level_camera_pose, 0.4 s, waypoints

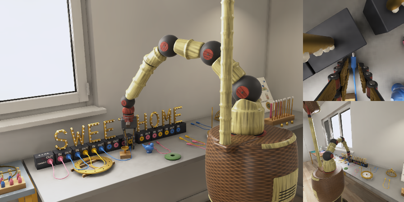R -148 650 1651, -1 100 6, 100 0 8, 22. Base. Camera 671, -1 22 97, 100 3 0
R463662663499600506600500508022 B500500500

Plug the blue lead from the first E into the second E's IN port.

R463663663500600506600500508000
